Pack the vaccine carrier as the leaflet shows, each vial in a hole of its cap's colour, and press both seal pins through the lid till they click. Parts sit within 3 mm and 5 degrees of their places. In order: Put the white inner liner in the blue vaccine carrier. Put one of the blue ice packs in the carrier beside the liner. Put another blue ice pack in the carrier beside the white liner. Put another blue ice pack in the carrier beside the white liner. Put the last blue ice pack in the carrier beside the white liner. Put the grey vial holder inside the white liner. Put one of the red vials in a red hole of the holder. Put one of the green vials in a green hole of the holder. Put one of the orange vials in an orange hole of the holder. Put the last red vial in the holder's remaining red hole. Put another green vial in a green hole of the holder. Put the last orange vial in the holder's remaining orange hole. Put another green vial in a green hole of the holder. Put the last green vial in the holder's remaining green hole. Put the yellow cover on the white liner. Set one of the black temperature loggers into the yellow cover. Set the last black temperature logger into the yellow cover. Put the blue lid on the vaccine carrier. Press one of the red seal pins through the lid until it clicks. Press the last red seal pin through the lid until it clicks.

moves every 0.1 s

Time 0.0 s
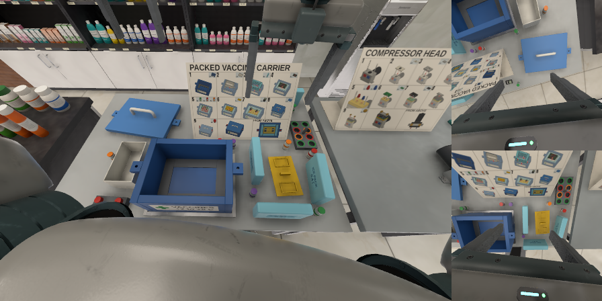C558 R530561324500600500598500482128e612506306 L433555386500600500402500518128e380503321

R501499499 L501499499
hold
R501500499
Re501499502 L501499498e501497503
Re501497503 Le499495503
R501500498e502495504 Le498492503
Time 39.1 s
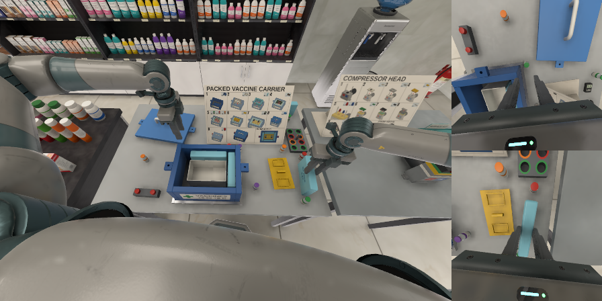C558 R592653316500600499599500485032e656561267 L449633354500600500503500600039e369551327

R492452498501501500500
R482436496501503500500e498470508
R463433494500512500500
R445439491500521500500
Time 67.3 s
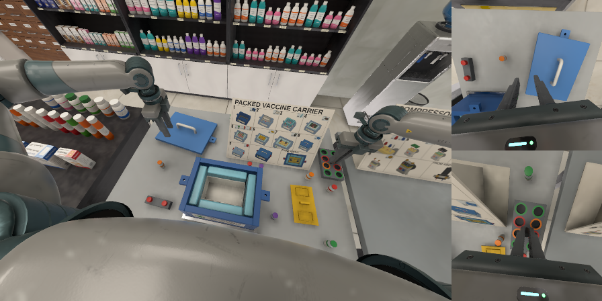C558 R622654330499600500598501480011e659550261 L436633356500600500503500600039e361551318

R499415499e504469485
R495413497e503468486
R488415494500501500500e501469489
R471426486500509500500
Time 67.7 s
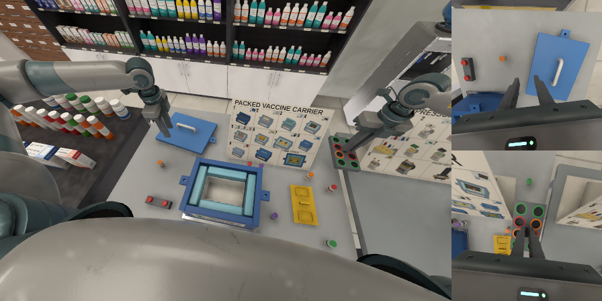C558 R620625329499600501598501480011e660541256 L436633357500600500503500600039e361551319

R453441478499518500500
R437462470499525500500
R427479466499529500500e489483524
R421491464499530500500e486484533
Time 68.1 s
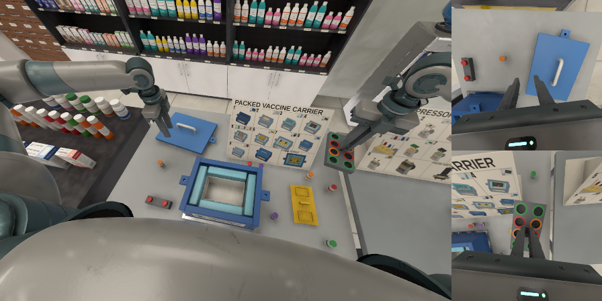C558 R602613321500600501589500455011e659535257 L436633357500600500503500600039e361551319

R418496464499530501500e481484542
R417500465499530501500e474484552
R416502466500531501500e466485561
R415504469500531501500e458485569
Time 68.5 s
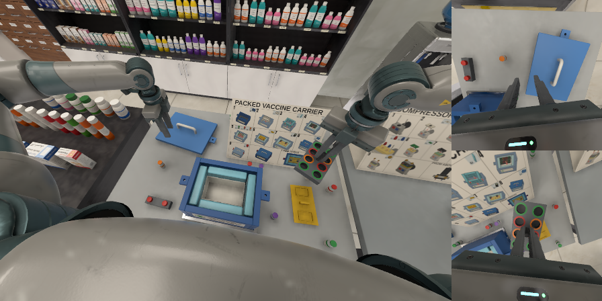C558 R576613311501600501570500429011e652529272 L436633357500600500503500600039e361552319

R415505471500531501500e447485575
R414506473499531502500e434488579
R413507475499531502500e424491580
R412509478499530501500e416494579
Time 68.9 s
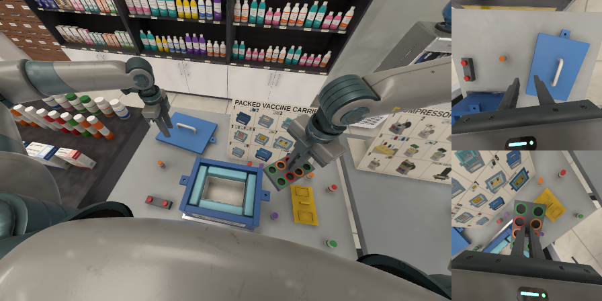C558 R550615304501600501543500410011e634524296 L436633357500600500503500600039e361551319

R412510481500530501500e407500574
R411512483500530501500e401506567
R411513484500531502500e400510557
R411515486500531502500e398514547
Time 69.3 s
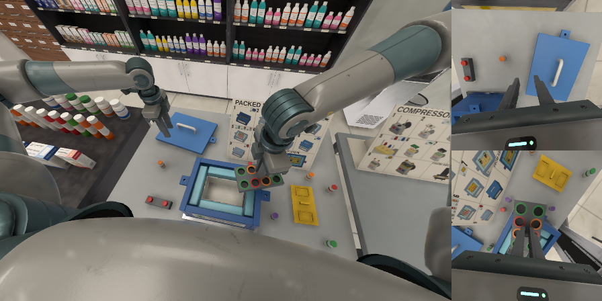C558 R524619299501600500513500401011e604524318 L436633356500600500503500600039e361552318

R414520486500531502500e401519538
R424532488500527501500e411531530
R438544490500522501500e425541522
R458547492e449542515
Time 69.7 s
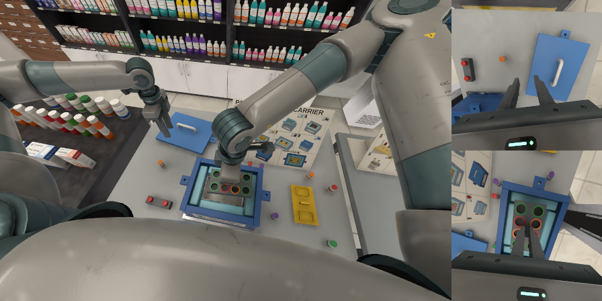C558 R502629297501600500485500401011e576531329 L436633356500600500503500600039e362551319

R476542495
R488528496501503502500
hold
R498506498
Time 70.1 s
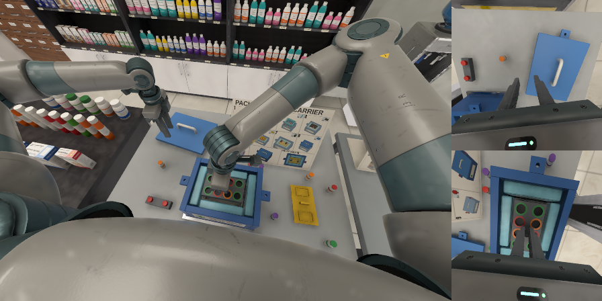C558 R497638296500600500481500402011e568541331 L436633356500600500503500600039e361552319

hold
hold
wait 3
R502499498
hold
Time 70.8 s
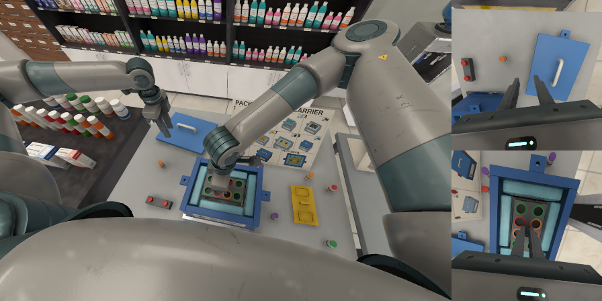C558 R497639296500600501481500402011e568541331 L436633356500600500503500600039e361552319

hold
hold
hold
R502505499499500500500
R502512498
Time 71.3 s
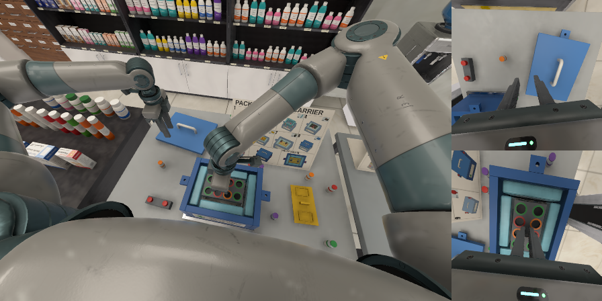C558 R497639296500600500481500402011e568542331 L436633356500600500503500600039e362552319

R502526498
R502538498
R501545498e496535501
R501544499
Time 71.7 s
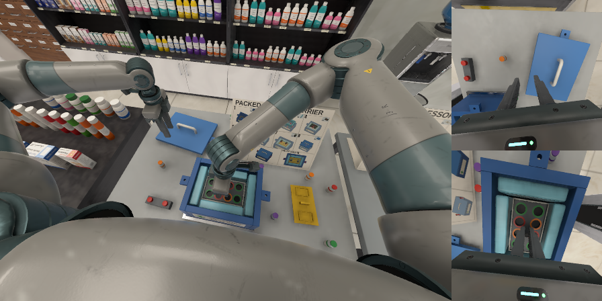C558 R497649296500600499481499402011e568550331 L436633356500600500503500600039e361551319

R501536498
R501526499
R501515498
hold
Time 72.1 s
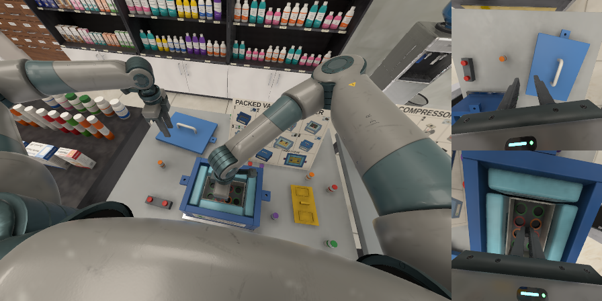C558 R498659296500600500481499402011e567557331 L436633356500600500503500600039e361551319

hold
hold
hold
R501500499500500500511
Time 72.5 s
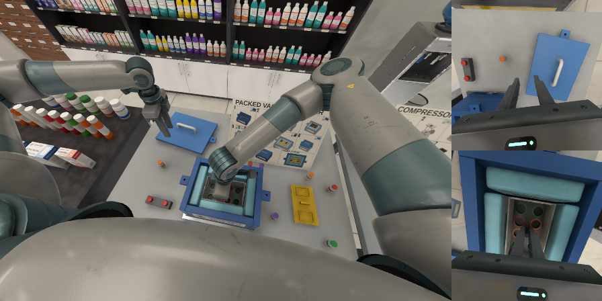C558 R498659296500600500481500402011e567558331 L436633356500600500503500600039e361551319

hold
hold
hold
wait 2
R500489499
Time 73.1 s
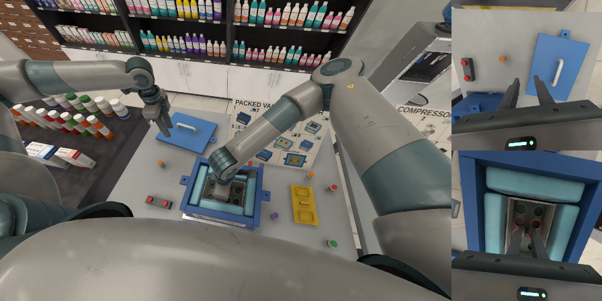C558 R498659296500600499481499402022e567558331 L436633356500600500503500600039e361551319

R501477499
R502458502
R506445505500499500500e513454499
R516440516500493500500e525444495
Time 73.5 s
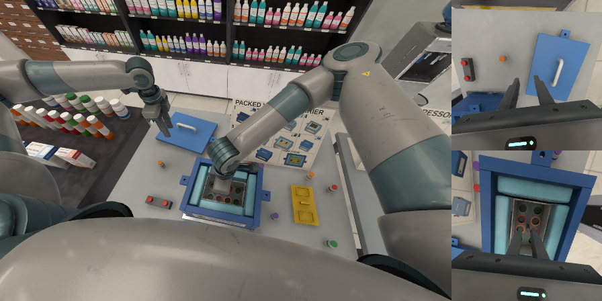C558 R498647297500600500481500402022e569551331 L436633356500600500503500600039e362551319

R527445528500486500500
R538460542500478500500
R546475552500472500514
R551487558500469500500
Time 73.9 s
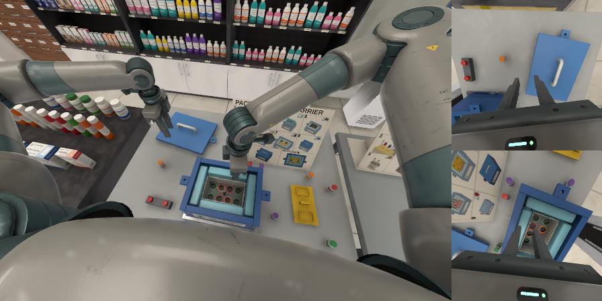C558 R508636308500600500500500400031e584536328 L436633356500600500503500600039e362552319

R553495560500468500500e560489479
R551504558500470500500e551497481
R546515552501472500500
R534534537501480500500
